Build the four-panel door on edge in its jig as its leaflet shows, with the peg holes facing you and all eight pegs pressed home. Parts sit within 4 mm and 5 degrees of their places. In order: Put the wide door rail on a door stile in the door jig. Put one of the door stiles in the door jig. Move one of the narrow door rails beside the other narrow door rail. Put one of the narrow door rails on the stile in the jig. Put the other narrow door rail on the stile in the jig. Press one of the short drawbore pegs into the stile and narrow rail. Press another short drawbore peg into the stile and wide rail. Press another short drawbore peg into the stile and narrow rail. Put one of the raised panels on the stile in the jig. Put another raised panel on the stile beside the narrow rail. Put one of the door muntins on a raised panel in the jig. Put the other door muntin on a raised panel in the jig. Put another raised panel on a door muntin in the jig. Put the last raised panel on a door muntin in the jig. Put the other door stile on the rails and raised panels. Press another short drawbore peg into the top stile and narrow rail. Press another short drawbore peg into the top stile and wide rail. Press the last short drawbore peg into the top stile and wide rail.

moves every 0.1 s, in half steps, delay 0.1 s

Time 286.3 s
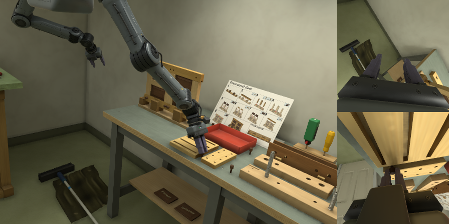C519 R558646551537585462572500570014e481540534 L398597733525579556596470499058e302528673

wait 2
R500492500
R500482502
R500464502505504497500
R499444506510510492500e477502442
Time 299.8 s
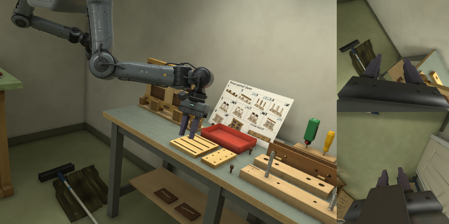C519 R527599488485596477584500446029e446549516 L398597733525579556596470499058e302528673

B509486518
B517474535
B525463549
B530456558
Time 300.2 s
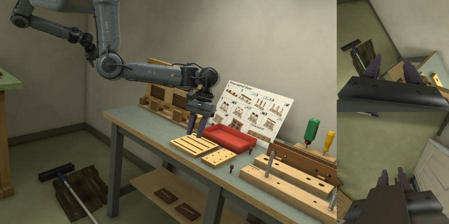C519 R542600497487596476588500452029e465549520 L395597732521579558595470506058e306528662

B532455560
B530457558
B525463550
B518474536
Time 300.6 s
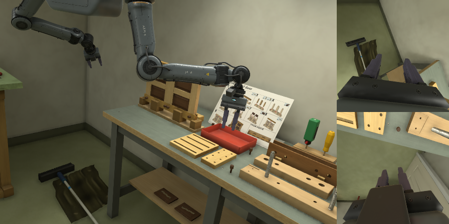C519 R579599523491596474595500469029e497549532 L392597727510579561593470523058e315528644

B510489519
hold
hold
hold
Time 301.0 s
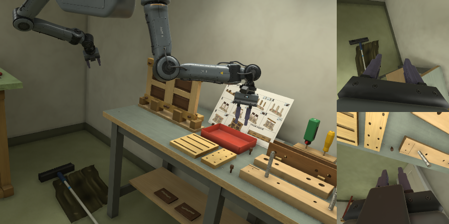C519 R587600533492596473597500474029e502549535 L390597727507579561591471528058e317528641

hold
hold
hold
hold
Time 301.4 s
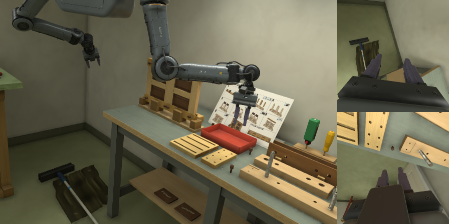C519 R587599532493596473596500474029e502549535 L390597727507579561592470527058e317528641

R500504500 L500504500
R500514500e500514500 L500514500e500514500
R500530500e500532500 L500528500e500532500
R500542500e500542500 L500542500e500542500
R500550500e499542502 L500552500e502542501
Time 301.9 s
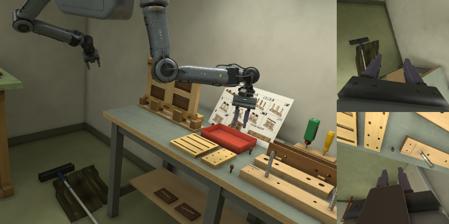C519 R587604532493596473596500474029e502555535 L390602727507579561592470528058e317534641

R500550500e499540502 L500550500e502540501
R500542500e500540500 L500542500e500540500
R500536500e500540500 L500536500e500540500
R500538500e500540500 L500538500e500540500
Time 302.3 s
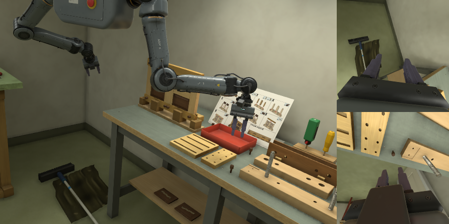C519 R587615532493596473597500474029e502564535 L390612727507579561592470527058e317543641

R500540500e500540500 L500540500e500540500
R500538500e500540500 L500538500e500540500
R500536500e501540498 L500536500e498540499
R500530500e500540496 L500530500e498538499
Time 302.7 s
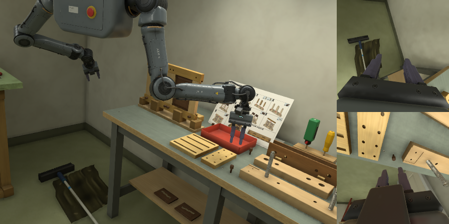C519 R587623532493596473596500474029e502573535 L391621727507579561592470527058e317552641

R500518500e499528497 L500518500e498526499
L500504500
R500500500
hold
